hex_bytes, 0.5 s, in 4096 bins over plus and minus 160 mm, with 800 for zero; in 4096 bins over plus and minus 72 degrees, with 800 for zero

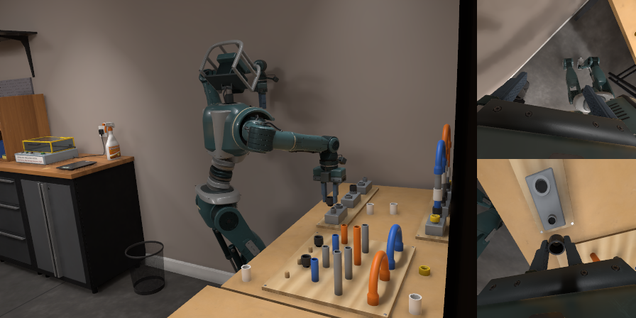R 306 482 1427, -1 100 -1, 82 0 -57, 30. L 116 173 2141, 0 100 -1, 7 -1 -100, 110. Base. Camera 585, -2 21 98, 100 8 0

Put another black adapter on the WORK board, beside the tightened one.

DC37A3784800800800FF5800800800800800800000800800800
